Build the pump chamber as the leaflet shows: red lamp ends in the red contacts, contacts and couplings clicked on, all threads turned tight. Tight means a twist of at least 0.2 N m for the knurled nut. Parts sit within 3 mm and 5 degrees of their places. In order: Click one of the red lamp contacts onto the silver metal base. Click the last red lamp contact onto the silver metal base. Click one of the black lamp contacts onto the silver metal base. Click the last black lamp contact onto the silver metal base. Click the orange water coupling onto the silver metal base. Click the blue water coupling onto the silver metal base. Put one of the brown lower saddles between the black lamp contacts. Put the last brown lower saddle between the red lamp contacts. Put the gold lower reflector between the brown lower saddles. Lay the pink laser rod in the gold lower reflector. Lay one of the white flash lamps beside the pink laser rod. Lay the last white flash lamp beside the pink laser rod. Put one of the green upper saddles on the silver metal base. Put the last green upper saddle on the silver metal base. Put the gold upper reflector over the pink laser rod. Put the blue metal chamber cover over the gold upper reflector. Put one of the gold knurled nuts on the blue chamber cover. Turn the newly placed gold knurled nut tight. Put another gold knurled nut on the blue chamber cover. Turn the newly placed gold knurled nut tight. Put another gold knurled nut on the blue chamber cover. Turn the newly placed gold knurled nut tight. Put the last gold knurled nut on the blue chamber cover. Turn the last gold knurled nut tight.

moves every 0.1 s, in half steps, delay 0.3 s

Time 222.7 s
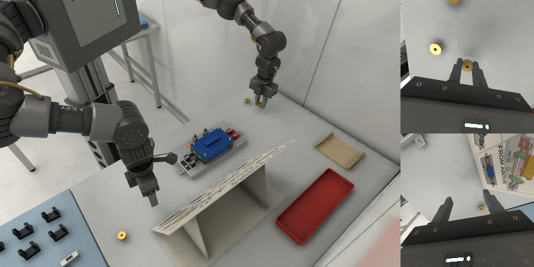C547 R455672348500600500548500412071e406572331 L558690465500600499577499436023e525595508

L442476419500440500500e484490443
L445476420500440500500e482476435
L447476419500440500500e478472428
L441476418500438500500e473476426
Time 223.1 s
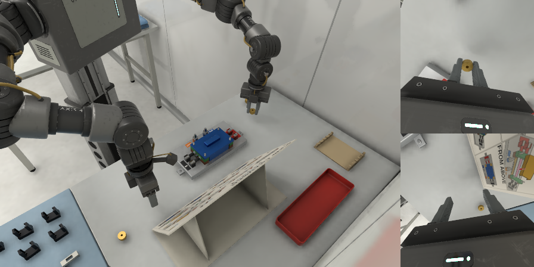C547 R455672348500600500548500412071e406572331 L545685447500600500597500476023e522595497

L441474418500438500500e468474429
L445476420498440501500e466470425
L449478423498442501500e460470424
L457488439500452500500e461484437
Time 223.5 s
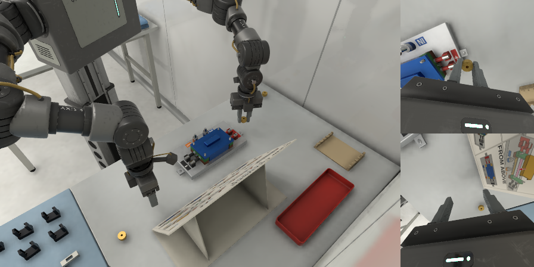C547 R455672348500600500548500412071e406572331 L533680430501600500598499521023e516589481

L467500454500464500500e465500455
L482508473498480501500
L493512490498492501500
hold
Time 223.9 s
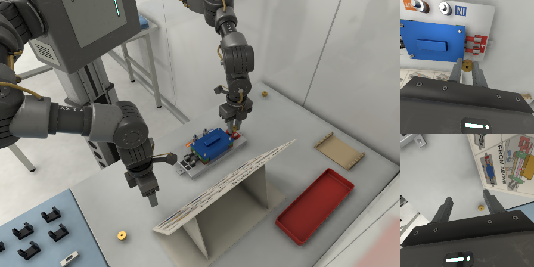C547 R455672348500600500548500412071e406572331 L523676415500600500582499557023e508585468

hold
L501500502
L500500500
L500500500502498499500
